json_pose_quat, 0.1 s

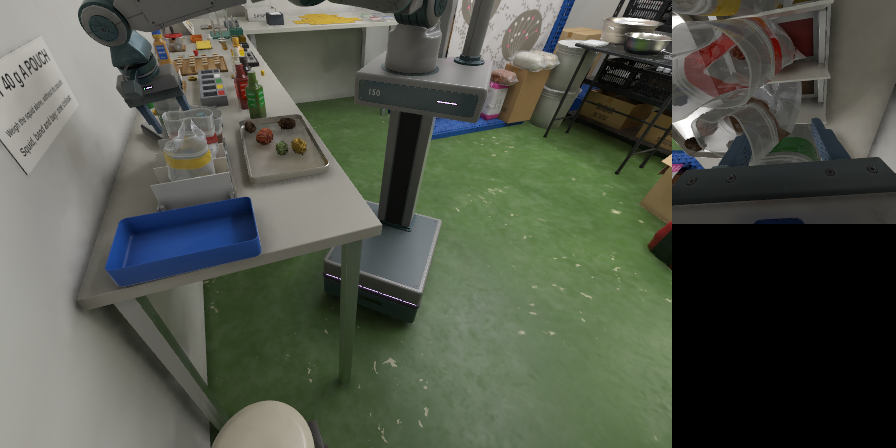R 548 -430 941, -29 -6 -95, 64 -75 -15, 66. Base. Camera 1029 191 1236, -69 -30 -66, -40 92 0
{"arm": {"position": [0.548, -0.430, 0.941], "rotation": [0.023, -0.925, -0.350, 0.149], "gripper": 0.066}, "base": [0.000, 0.000, 0.000]}

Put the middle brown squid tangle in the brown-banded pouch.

{"arm": {"position": [0.549, -0.429, 0.943], "rotation": [0.018, -0.920, -0.366, 0.142]}}
